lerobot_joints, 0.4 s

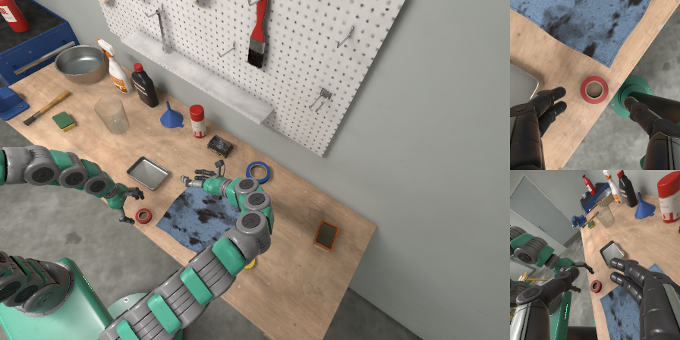R joints -13 14 10 13 49 34 26, 637 75 277, -24 88 -40, 82 -3 -57, 44, tips 0 -31 145, 12 30 146, -12 30 146. L joints 7 -1 12 33 -15 14 45, 442 207 89, 19 -20 -96, -74 -67 0, 84, tips 0 51 146, 12 -50 147, -12 -50 147. Camera 415 -352 1105, 41 31 -85, 70 -71 8
{"right_j1.pos": -12.6, "right_j2.pos": 14.2, "right_j3.pos": 10.5, "right_j4.pos": 13.0, "right_j5.pos": 48.7, "right_j6.pos": 33.8, "right_j7.pos": 26.0, "right_grip.pos": 35, "right_thumb_x.pos": 0.0, "right_thumb_y.pos": -31.3, "right_thumb_z.pos": 145.1, "right_index_x.pos": 11.5, "right_index_y.pos": 29.7, "right_index_z.pos": 146.2, "right_middle_x.pos": -11.5, "right_middle_y.pos": 29.8, "right_middle_z.pos": 146.5, "left_j1.pos": 6.9, "left_j2.pos": -0.9, "left_j3.pos": 11.6, "left_j4.pos": 33.2, "left_j5.pos": -15.4, "left_j6.pos": 13.8, "left_j7.pos": 44.9, "left_grip.pos": 67, "left_thumb_x.pos": 0.0, "left_thumb_y.pos": 51.3, "left_thumb_z.pos": 145.7, "left_index_x.pos": 11.5, "left_index_y.pos": -49.7, "left_index_z.pos": 146.9, "left_middle_x.pos": -11.5, "left_middle_y.pos": -49.7, "left_middle_z.pos": 146.9}

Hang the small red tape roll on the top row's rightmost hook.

{"right_j1.pos": -12.6, "right_j2.pos": 14.2, "right_j3.pos": 10.5, "right_j4.pos": 13.0, "right_j5.pos": 48.7, "right_j6.pos": 33.8, "right_j7.pos": 26.0, "right_grip.pos": 35, "right_thumb_x.pos": 0.0, "right_thumb_y.pos": -31.6, "right_thumb_z.pos": 145.2, "right_index_x.pos": 11.5, "right_index_y.pos": 29.9, "right_index_z.pos": 146.2, "right_middle_x.pos": -11.5, "right_middle_y.pos": 30.0, "right_middle_z.pos": 146.5, "left_j1.pos": 7.1, "left_j2.pos": 0.2, "left_j3.pos": 11.1, "left_j4.pos": 34.0, "left_j5.pos": -15.4, "left_j6.pos": 11.7, "left_j7.pos": 44.7, "left_grip.pos": 61, "left_thumb_x.pos": 0.0, "left_thumb_y.pos": 45.2, "left_thumb_z.pos": 145.7, "left_index_x.pos": 11.5, "left_index_y.pos": -46.3, "left_index_z.pos": 146.9, "left_middle_x.pos": -11.5, "left_middle_y.pos": -46.3, "left_middle_z.pos": 146.9}
